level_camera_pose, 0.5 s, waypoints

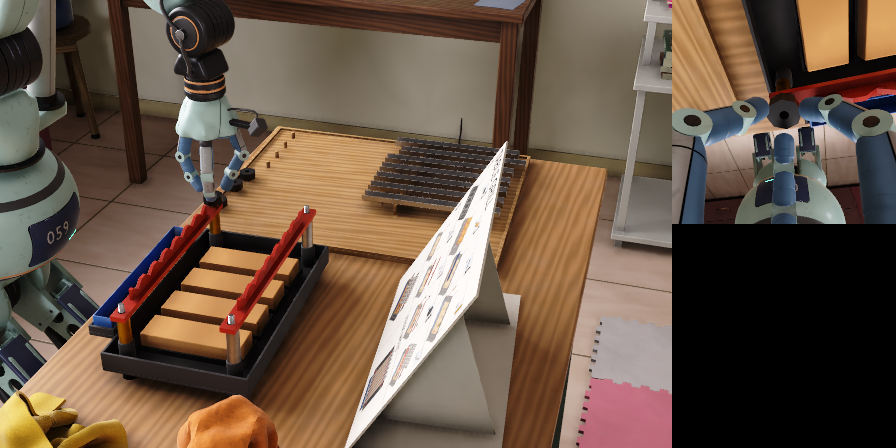R -194 666 1327, 0 100 0, -85 0 -52, 28, tips 0 -22 146, 19 11 146, -19 11 147. Base. Camera 1585, 0 48 87, 100 1 0
R451666582500600500415500448028t500500500i500500500m500500500 B500500500

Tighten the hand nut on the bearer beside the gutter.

R451667582500600500509500400029m499500500
